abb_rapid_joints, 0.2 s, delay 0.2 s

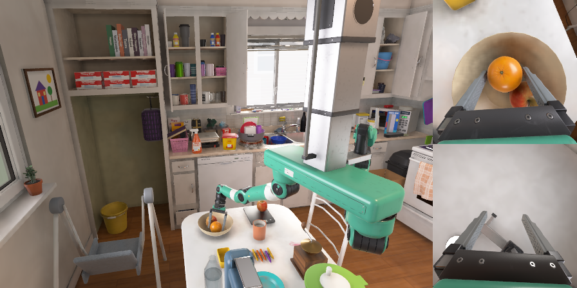R joints -40 65 95 -1 -10 1, 399 136 1551, 39 32 86, -64 77 0, 80. L joints 100 52 31 160 93 133, -158 629 782, -31 -21 -93, -77 62 12, 80. Torso joints 233. Base. Camera -738 -620 1780, 41 86 -30, 90 -44 -2
T_ROB_R: MoveAbsJ [-40.1,65.0,95.4,-0.6,-10.5,0.6], vmax, fine, tool0;
T_ROB_R: g_MoveTo 80.0;
T_ROB_L: MoveAbsJ [99.7,51.8,31.4,160.1,92.7,133.5], vmax, fine, tool0;
T_ROB_L: g_MoveTo 80.0;
Set_torso [233.4];
Set_base [0.0,0.0,0.0];

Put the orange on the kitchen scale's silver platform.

T_ROB_L: MoveAbsJ [99.9,52.1,29.5,160.1,91.0,133.8], vmax, fine, tool0;
T_ROB_L: g_MoveTo 76.0;
